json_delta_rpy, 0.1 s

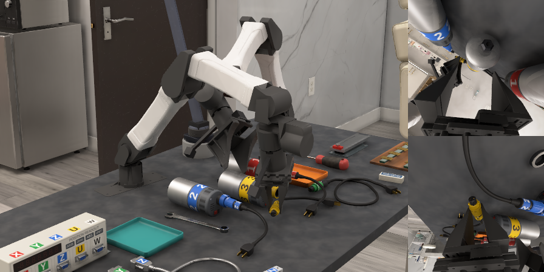R 503 -224 46, -8 29 -95, -85 -51 -8, 21. L 299 -152 74, 80 -20 -56, -6 91 -40, 75. Camera 1443 -1304 661, -70 65 -30, 68 74 -1

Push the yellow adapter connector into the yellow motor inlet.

{"right": {"position": {"x": -1.3, "y": -6.9, "z": 19.9}, "rotation": {"roll": 0.3, "pitch": -2.1, "yaw": -1.5}, "grip": 0.14}, "left": {"position": {"x": 0.6, "y": -1.9, "z": -4.0}}}
